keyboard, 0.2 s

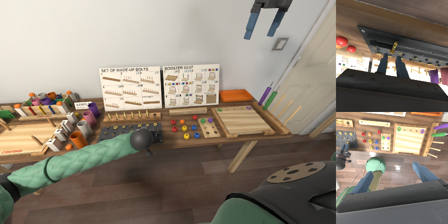R 331 95 532, 0 100 0, 92 0 40, 110. L -121 570 463, -8 71 70, -99 0 -10, 22. Base. Camera 619, 0 66 75, 100 0 0

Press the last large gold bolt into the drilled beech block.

L> a1 f1
